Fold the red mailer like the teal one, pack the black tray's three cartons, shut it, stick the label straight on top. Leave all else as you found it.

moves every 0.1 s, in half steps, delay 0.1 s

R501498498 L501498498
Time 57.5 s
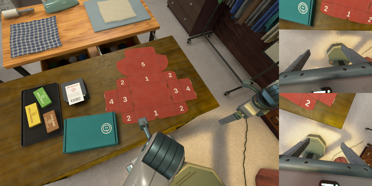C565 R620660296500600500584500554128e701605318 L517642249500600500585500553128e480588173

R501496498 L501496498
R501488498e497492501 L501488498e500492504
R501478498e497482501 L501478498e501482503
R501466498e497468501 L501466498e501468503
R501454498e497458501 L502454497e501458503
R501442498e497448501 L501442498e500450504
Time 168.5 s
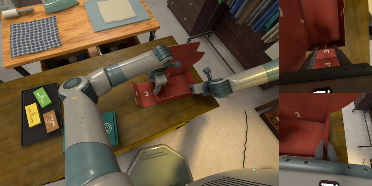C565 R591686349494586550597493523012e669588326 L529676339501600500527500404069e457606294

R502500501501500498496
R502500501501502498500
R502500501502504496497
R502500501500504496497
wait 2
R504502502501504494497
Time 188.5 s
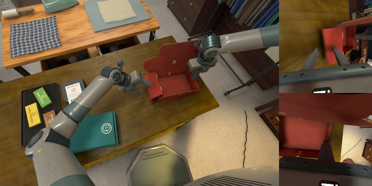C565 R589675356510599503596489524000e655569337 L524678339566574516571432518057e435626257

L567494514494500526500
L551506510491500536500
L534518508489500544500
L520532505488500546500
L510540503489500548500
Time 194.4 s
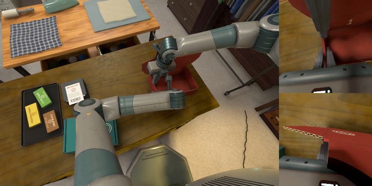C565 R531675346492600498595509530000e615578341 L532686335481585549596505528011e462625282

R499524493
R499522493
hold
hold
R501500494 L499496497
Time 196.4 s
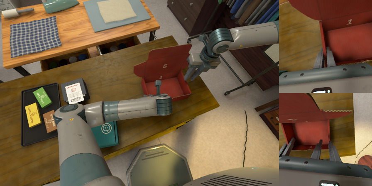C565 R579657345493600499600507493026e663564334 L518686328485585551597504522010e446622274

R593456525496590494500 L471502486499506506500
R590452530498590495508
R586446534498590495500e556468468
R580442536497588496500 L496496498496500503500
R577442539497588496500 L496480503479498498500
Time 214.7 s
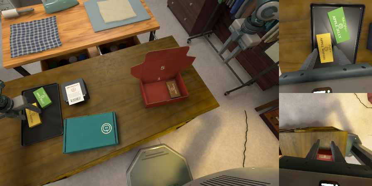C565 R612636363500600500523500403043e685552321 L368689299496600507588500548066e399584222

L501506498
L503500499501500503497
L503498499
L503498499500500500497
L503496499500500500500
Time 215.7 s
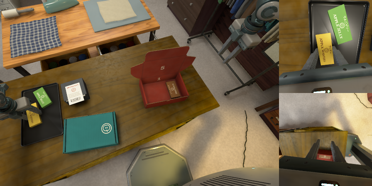C565 R612636363500600500523500403043e685552321 L368692299496600507588500548055e399586223

L501422498
L508414497
L529398504
L557390511500502500500e488448474
L597408517500504500500
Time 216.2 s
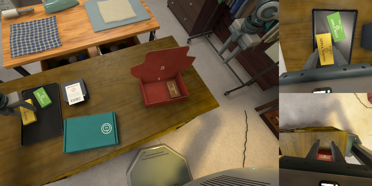C565 R612636363500600500523500403043e685552321 L370676300496600508588500548054e397580218

L630438523500508500500
L652470527499510497500
L661486532499512497500
L664494534499512497500
L665498532500510500500
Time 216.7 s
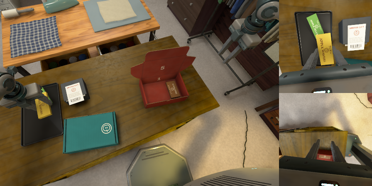C565 R612636363500600500523500403043e685552321 L399666306496600508591500542054e397576218

L666498530500510500500
L666498530501510498500e517534564
L666496530501512498500e521538573
L664496531501512498500e526538585
L664498531500512500500
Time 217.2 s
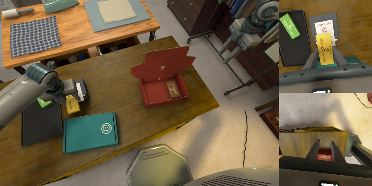C565 R612636363500600500523500403043e685552321 L432666312497600508594500535054e400583230

L664498531500512500500
L665496532501512498500
L664496531499512497500
L664498531499510497500
L664498531499510497500e576546617
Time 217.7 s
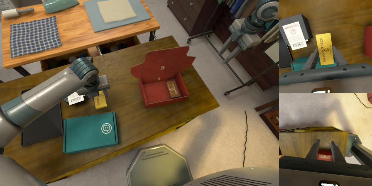C565 R612636363500600500523500403043e685552321 L465666319498600508596500527054e409593251

L664498531500510500500e584542618
L663496533e594538619
L661498536
L660498538501502498500
L661498541
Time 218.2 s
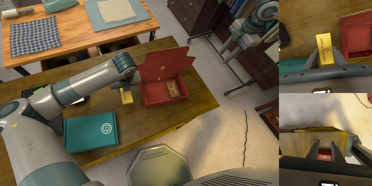C565 R613636363500600500523500403043e685552321 L494666326498600508597500523054e424600269

L661498541
L660502543
L658506542e640518586
L655516543e643516577
L647524538e637514562
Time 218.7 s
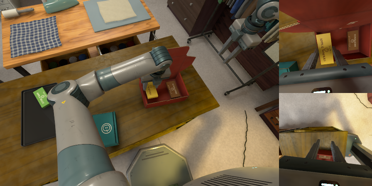C565 R613636363500600500523500403043e685552321 L530667336498600508597500523054e455607292

L605522526
L557514511
hold
hold
hold
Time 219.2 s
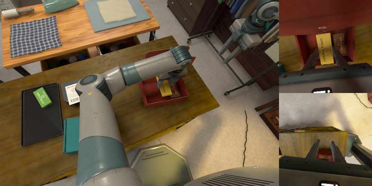C565 R613636363500600500523500403043e685552321 L543670339498600508597500523054e468608297

hold
hold
L503532499
L503566499
L502596496
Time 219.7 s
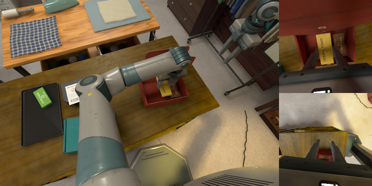C565 R613636363500600500523500403043e685552321 L544674339499600508597500523054e468610296

L501598498
L501582498502500501500
L504560500
L507536499
L510520498500500500507
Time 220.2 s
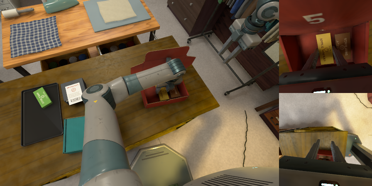C565 R613636363500600500523500403043e685552321 L545690340498600509597500523054e471618292

L507510499
hold
hold
hold
hold
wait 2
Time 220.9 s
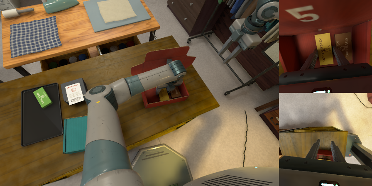C565 R613636363500600500523500403043e685552321 L546692340498600508597500523061e473618292

L498494499
L495474497e493484510
L491446495
L491404495
L488372494
L460368486
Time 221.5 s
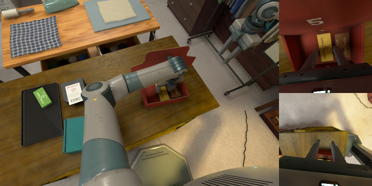C565 R613636363500600500523500403043e685552321 L545680340498600509597500523061e470613295

L423390475e422448499
L380430462e389460471
L354464456e371472446
L339488450e363480426
L336496448e364480414
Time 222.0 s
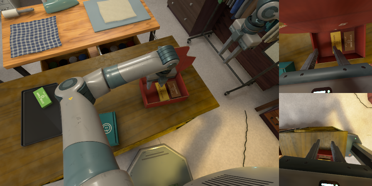C565 R613636363500600500523500403043e685552321 L523665333498600509597500523061e448605289

L337498451e368474406
L337498455499498502500
L334500465499492502500
L331500475499486502503
L330500486500482500500
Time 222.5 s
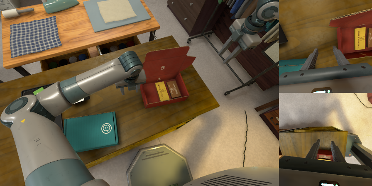C565 R613636363500600500523500403043e685552321 L493665326498600509597500525061e427601273

L330502490500480500505
L330502495500478500500e431456411
L330502495500478500500
L329500497499480502500
L330500495501480503504
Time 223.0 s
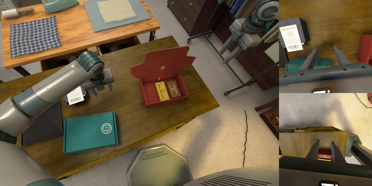C565 R612636363500600500523500403043e685552321 L456666325497600508592500540066e409591250

L330500495501480503500
L330500495502478501500
L331500497502478501500
L330500495500480500500
L332500496500480500500e486476475
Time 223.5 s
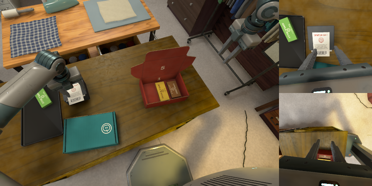C565 R612636363500600500523500403043e685552321 L425666324496600507586500551070e403587239

L332502496501480503500
L332510496501478503500
L335522495501478503500
L338538492501480503500
L352548492501480503500
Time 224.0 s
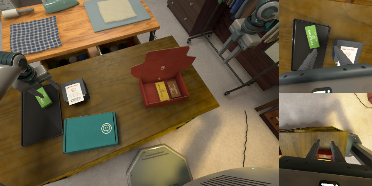C565 R612636363500600500523500403043e685552321 L391669324495600506577500563070e401583236

L394540493
hold
hold
L499500497
hold
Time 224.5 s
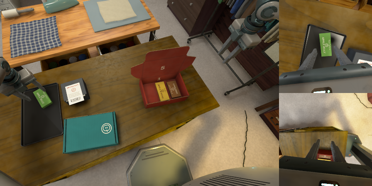C565 R612636363500600500523500403043e685552321 L374675323494600506573500569070e403587239

hold
L500526504500506500500
L497554510500512500500
L496578512500512500500
L496582507500510500497e529538544
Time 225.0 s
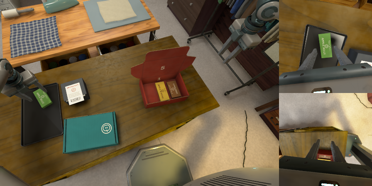C565 R612636363500600500523500403043e685552321 L373682324494600506576500565070e405590243

L498566504502504501496
L501544498502502501497
hold
L502506496500500500497
hold
